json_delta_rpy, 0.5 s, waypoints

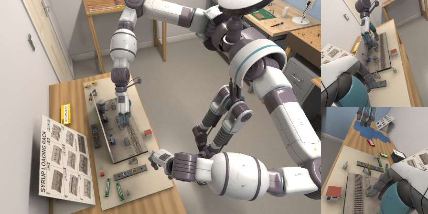R 626 8 1009, -4 4 -100, 37 93 2, 44, tips 21 26 153, 30 90 154, 6 90 154. L 542 400 1083, 0 0 -100, -42 91 0, 51, tips 22 -22 153, 30 -93 155, 6 -94 155. Base. Camera 687 808 1958, -21 -64 -74, -95 31 -1

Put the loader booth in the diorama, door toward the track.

{"right": {"position": {"x": -23.8, "y": 23.7, "z": -15.0}, "rotation": {"roll": -0.6, "pitch": -0.6, "yaw": 33.7}, "thumb": {"thumb_x": 0.2, "thumb_y": 0.4, "thumb_z": 0.7}, "index": {"index_x": -0.3, "index_y": 0.2, "index_z": 0.7}, "middle": {"middle_x": 0.0, "middle_y": -0.4, "middle_z": 0.5}}, "left": {"position": {"x": -1.7, "y": -0.3, "z": -1.6}, "rotation": {"roll": -0.2, "pitch": 0.4, "yaw": 0.6}, "thumb": {"thumb_x": 0.2, "thumb_y": 0.5, "thumb_z": 0.0}, "middle": {"middle_x": 0.0, "middle_y": -0.4, "middle_z": 0.0}}, "base": {"forward": -0.5, "left": 0.1, "turn_left": 0.0}}
